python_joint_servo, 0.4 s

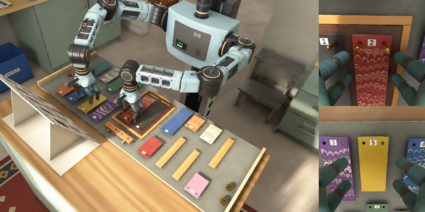R joints 112 29 -123 69 117 -77 121, 581 -213 84, 0 0 -100, 0 -100 0, 63, tips 19 -40 131, 19 40 131, -19 40 131, -19 -40 131. L joints 89 6 -92 73 -90 88 -23, 494 -34 46, 0 0 -100, 1 -100 0, 60, tips 19 38 131, 19 -38 131, -19 -38 131, -19 37 131. Torso joints 654. Base. Camera 1044 506 862, -57 -40 -71, -63 78 6
right.servo_j([1.952, 0.504, -2.155, 1.207, 2.033, -1.342, 2.117])
right.gripper.move(0.063)
right.move_thumb(0.019, -0.040, 0.131)
right.move_index(0.019, 0.040, 0.131)
right.move_middle(-0.019, 0.040, 0.131)
right.move_ring(-0.019, -0.040, 0.131)
left.servo_j([1.558, 0.101, -1.601, 1.268, -1.574, 1.533, -0.396])
left.gripper.move(0.060)
left.move_thumb(0.019, 0.038, 0.131)
left.move_index(0.019, -0.038, 0.131)
left.move_middle(-0.019, -0.038, 0.131)
left.move_ring(-0.019, 0.037, 0.131)
torso.move(0.654)
base.move(0.000, 0.000, 0.000)

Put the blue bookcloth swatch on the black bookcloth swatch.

right.servo_j([1.952, 0.503, -2.155, 1.206, 2.033, -1.343, 2.118])
right.gripper.move(0.064)
right.move_index(0.019, 0.040, 0.132)
right.move_middle(-0.019, 0.040, 0.132)
right.move_ring(-0.019, -0.040, 0.132)
left.servo_j([1.619, 0.347, -1.554, 1.563, -1.526, 1.601, -0.347])
left.gripper.move(0.064)
left.move_thumb(0.019, 0.040, 0.131)
left.move_index(0.019, -0.040, 0.131)
left.move_middle(-0.019, -0.040, 0.131)
left.move_ring(-0.019, 0.039, 0.131)
